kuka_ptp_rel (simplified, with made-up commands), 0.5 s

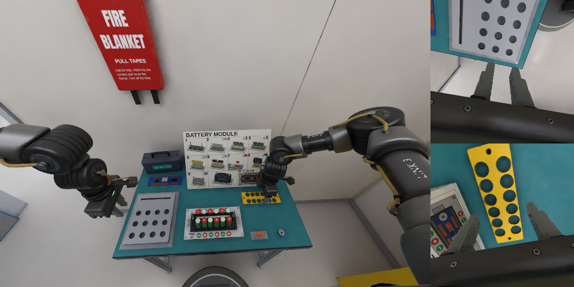R joints 87 28 -125 102 -55 -10 -110, 470 -238 35, 0 -1 -100, -100 -2 0, 73. L joints 106 49 -119 142 -71 -6 90, 350 307 194, 0 0 -100, -100 -2 0, 25. Torso joints 849. Base. Head -2 45. Camera 132 -3 709, 71 -2 -70, -3 -100 0

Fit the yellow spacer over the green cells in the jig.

R: PTP_REL {A1 -2.70, A2 -0.29, A3 0.05, A4 -2.89, A5 1.50, A6 -0.74, A7 -1.67}
L: PTP_REL {A1 -0.02, A2 -0.10, A3 0.01, A4 -0.07, A5 0.01, A6 0.03, A7 0.03}
